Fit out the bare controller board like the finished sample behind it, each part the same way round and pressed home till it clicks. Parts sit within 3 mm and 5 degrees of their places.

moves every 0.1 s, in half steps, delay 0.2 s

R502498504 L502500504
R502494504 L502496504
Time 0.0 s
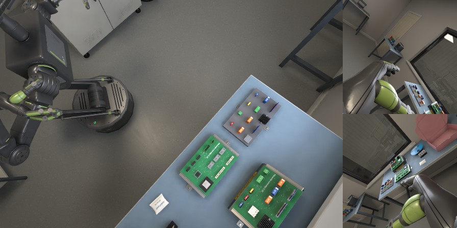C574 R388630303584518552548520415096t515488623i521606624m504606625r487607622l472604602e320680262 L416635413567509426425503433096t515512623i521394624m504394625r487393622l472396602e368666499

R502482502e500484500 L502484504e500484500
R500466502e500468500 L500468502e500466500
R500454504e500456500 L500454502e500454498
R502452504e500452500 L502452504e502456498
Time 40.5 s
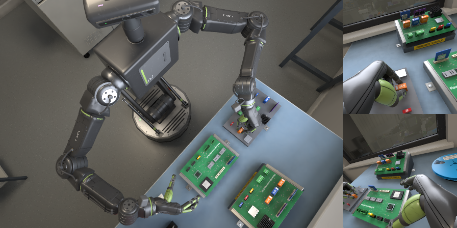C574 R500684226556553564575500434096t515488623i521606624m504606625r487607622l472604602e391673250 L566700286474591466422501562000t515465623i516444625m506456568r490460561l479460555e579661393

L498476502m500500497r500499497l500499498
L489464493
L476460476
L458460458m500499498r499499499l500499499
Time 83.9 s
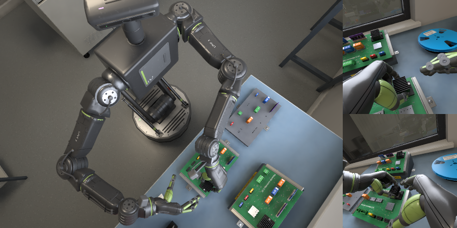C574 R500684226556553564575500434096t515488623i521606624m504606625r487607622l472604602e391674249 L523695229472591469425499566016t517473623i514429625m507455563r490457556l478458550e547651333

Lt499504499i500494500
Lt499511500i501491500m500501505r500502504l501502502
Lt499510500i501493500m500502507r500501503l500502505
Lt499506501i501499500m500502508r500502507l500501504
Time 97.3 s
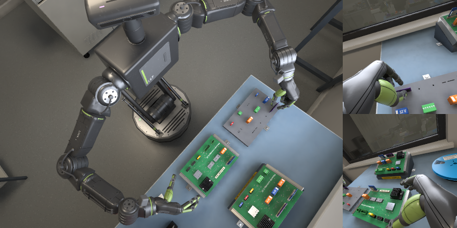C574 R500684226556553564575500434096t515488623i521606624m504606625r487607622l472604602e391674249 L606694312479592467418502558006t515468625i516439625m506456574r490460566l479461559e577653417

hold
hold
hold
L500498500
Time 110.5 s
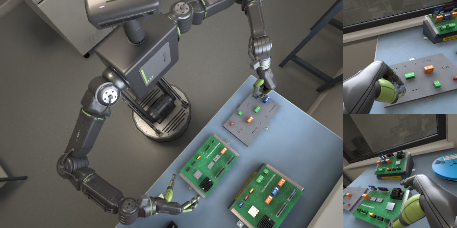C574 R500684226556553564575500434096t515488623i521606624m504606625r487607622l472604602e391674249 L582693321475590464419501559000t515460624i516445625m506456568r490460561l479461555e573651429

L421484425
L421486425
L423488425m500499498r500499499l500499499e514494392
L423490425e506492389
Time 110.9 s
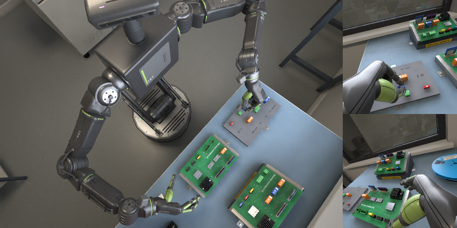C574 R500684226556553564575500434096t515488623i521606624m504606625r487607622l472604602e391674249 L565690305475590464420501560000t515460624i517445626m506456565r490459558l479460552e579652408

L423490427e498492388
L423492427t502492497m500500499r499499499l500499499
L423494427
L423492425
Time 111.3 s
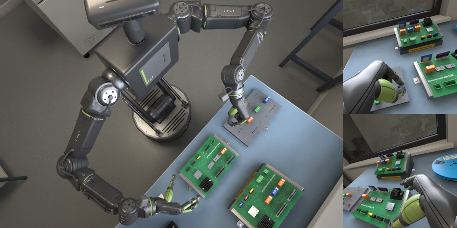C574 R500684226556553564575500434096t515488623i521606624m504606625r487607622l472604602e391675249 L548688288475590464420501560000t515460624i517445626m506455564r490459557l478459552e579650384

L423496427
L423498427
L423498427
L423500427
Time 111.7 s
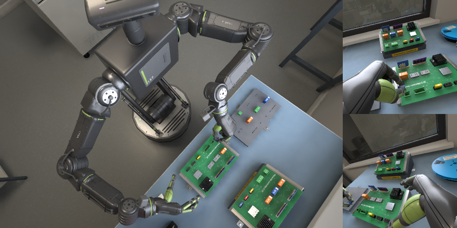C574 R500684226556553564575500434096t515488623i521606624m504606625r487607622l472604602e391674249 L531687271474590464420501560000t515460624i517445626m506455563r490458556l478458551e571650360

L425504429
L430508434
L439512443
L452514454
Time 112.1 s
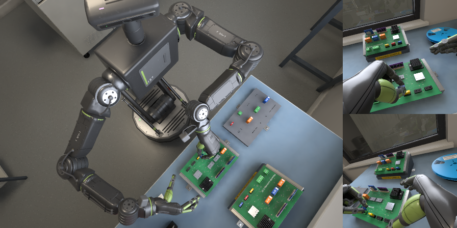C574 R500684226556553564575500434096t515488623i521606624m504606625r487607622l472604602e391674249 L514688254474590464420501560000t515460624i517445626m506455563r490458556l478458551e557650341

L467516469
L483520486
L492516497
hold
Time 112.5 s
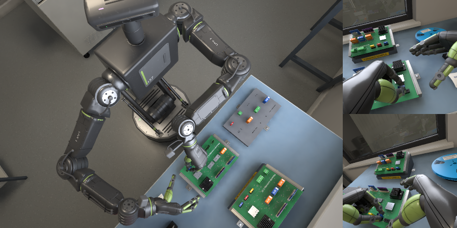C574 R500684226556553564575500434096t515488623i521606624m504606625r487607622l472604602e391674249 L505692245474590464420501560000t515460624i517445626m506455563r490458556l478458551e549652334

hold
hold
hold
hold
L502498502
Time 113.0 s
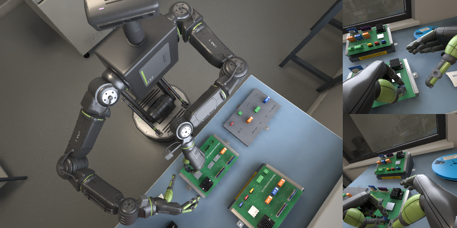C574 R500684226556553564575500434096t515488623i521606624m504606625r487607622l472604602e391674249 L504694244474590464420501560000t515460624i517445626m506455563r490458556l478458551e549652334

hold
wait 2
L500498504498498496500
L498500504495498494500
L498502504t503492497r500499499
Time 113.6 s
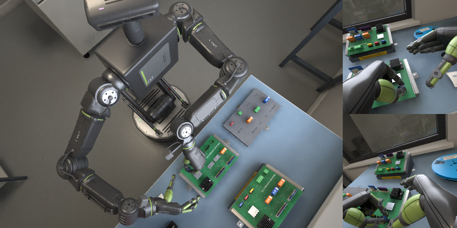C574 R500684226556553564575500434096t515488623i521606624m504606625r487607622l472604602e391674249 L505694244475590464420501559000t515460624i517445626m506455563r490458556l478458551e549652334

L500504504500500498500
L500504504
L498504502
hold
